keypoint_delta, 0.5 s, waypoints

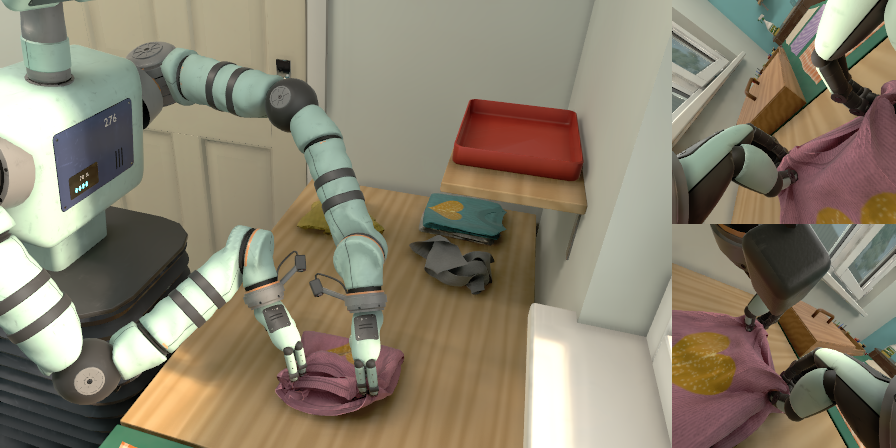R -49 670 657, 17 99 1, 36 -5 -93, 3, tips 15 35 102, 17 50 104, 3 50 104. L 63 669 623, 11 99 -5, -5 6 100, 4, tips 12 -33 103, 17 -50 105, 3 -49 105. Base. Camera 723, 1 52 86, 100 -2 0

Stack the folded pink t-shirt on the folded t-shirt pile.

R502466516504500488501499497t500514494i500487495m501496498 L503466517500500489501499499t502483493i500514495m500506498 B500500500
